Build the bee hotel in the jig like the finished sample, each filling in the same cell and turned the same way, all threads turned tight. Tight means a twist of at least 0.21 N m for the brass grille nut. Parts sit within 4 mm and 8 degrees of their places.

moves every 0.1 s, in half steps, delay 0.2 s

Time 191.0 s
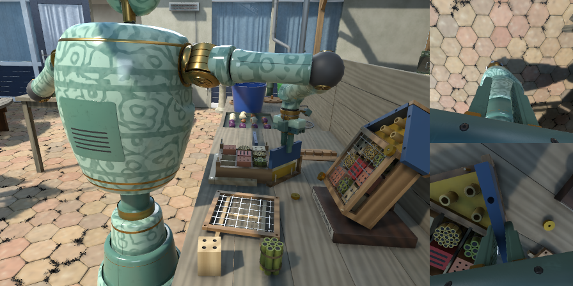C520 R567599504500600500565500424013e568516437 L384589579500600500598500522029e323549544

R500526500
R500522500
R499522498
R499526498
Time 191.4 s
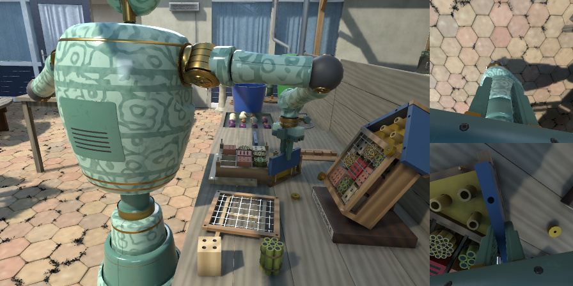C520 R567605504500600500565500424013e569518439 L384589579500600500598500522029e323549544

R500530500
R500528500
R500522500
R499512498
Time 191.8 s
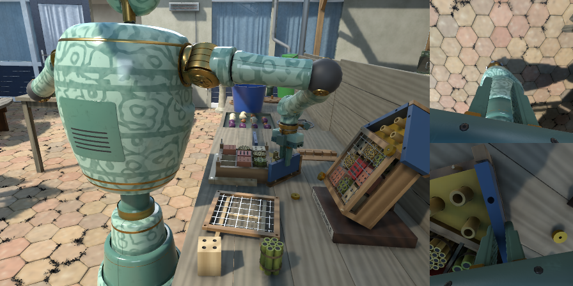C520 R567611504500600500565500424013e569521441 L384589579500600500598500522029e323549544

hold
hold
hold
R500502500500500500511
hold
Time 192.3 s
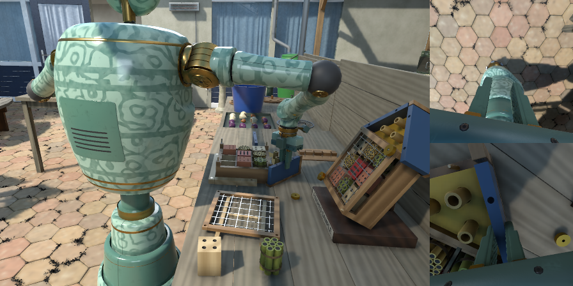C520 R567613504500600500565500424013e569521441 L384589579500600500598500522029e323549544

R501502497
hold
R500488500
R500468500
